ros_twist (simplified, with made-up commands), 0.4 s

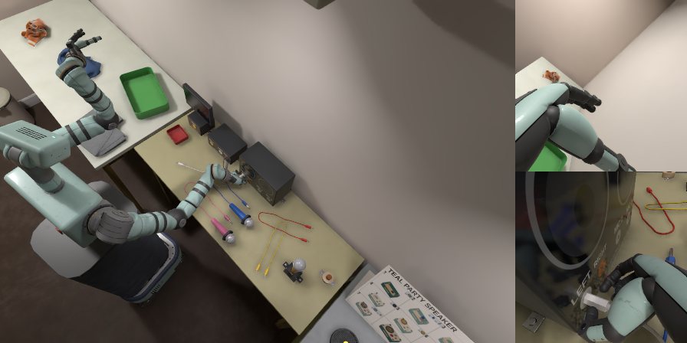R 634 -347 38, 71 11 -70, -12 -96 -26, 15, tips 16 19 91, 14 56 92, 5 37 55. L 485 258 687, 100 9 -1, 9 -98 15, 81, tips 13 10 103, 18 -89 104, 3 -89 105. Base. Camera 36 -788 1464, 41 24 -88, 59 -81 6

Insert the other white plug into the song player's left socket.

right_twist: {linear: {x: -0.004, y: 0.001, z: 0.008}, angular: {x: 0.00, y: 0.00, z: 0.00}}
right_gripper: {position: 0.015}
right_thumb: {thumb_x: 0.000, thumb_y: 0.006, thumb_z: 0.000}
right_index: {index_x: 0.002, index_y: -0.008, index_z: 0.004}
right_middle: {middle_x: 0.000, middle_y: 0.003, middle_z: 0.008}
left_twist: {linear: {x: -0.001, y: 0.001, z: 0.000}, angular: {x: 0.00, y: 0.00, z: 0.00}}
left_gripper: {position: 0.081}
left_thumb: {thumb_x: 0.000, thumb_y: 0.000, thumb_z: 0.000}
left_index: {index_x: 0.000, index_y: 0.000, index_z: 0.000}
left_middle: {middle_x: 0.000, middle_y: 0.000, middle_z: 0.000}
cmd_vel: {linear: {x: 0.000, y: 0.000}, angular: {z: 0.000}}
